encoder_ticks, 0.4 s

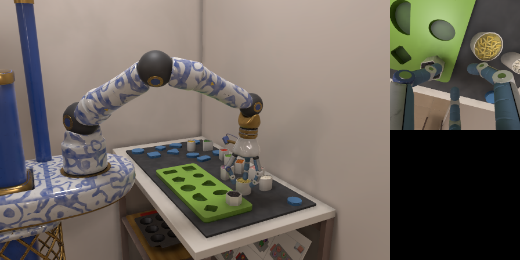R joints -119 -56 -127 85 -46 66 15, 519 -250 90, -4 2 -100, 97 -23 -5, 50, tips 0 -34 146, 28 17 146, -28 16 146. Torso joints 581. Base. Camera -84 -1091 542, 43 86 -27, 89 -45 0
690,1413,605,3013,1521,2801,2216,50,0,-34,146,28,17,146,-28,16,146,581,0,0,2048

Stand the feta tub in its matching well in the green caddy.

508,1309,593,2757,1500,2881,2531,50,0,-33,146,29,17,146,-29,16,146,581,0,0,2048
